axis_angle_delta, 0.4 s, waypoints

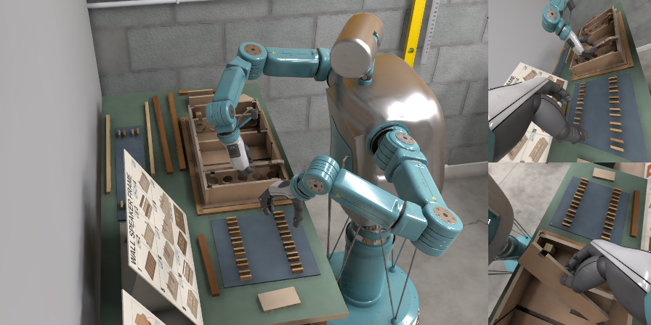R 436 -3 85, -44 -50 -74, 9 80 -60, 3, tips 15 38 124, 21 56 125, 4 56 126. L 420 330 173, 0 0 -100, -64 77 0, 65, tips 15 -7 125, 21 -87 125, 4 -87 125. Base. Camera 732 1405 1197, -15 -78 -61, -98 19 1

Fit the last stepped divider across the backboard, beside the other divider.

right position: 0.0 -0.2 2.6; rotation: 0.87 -0.50 -0.02 1.6; gripper: 0.0; thumb: 0.3 2.4 -1.0; index: -0.1 -1.6 -0.7; middle: 0.1 -0.9 -0.4
left position: 0.0 0.0 0.0; gripper: 6.5; thumb: 0.0 0.0 0.0; index: 0.0 0.0 0.0; middle: 0.0 0.0 0.0
base: 0.0 0.0 0.0
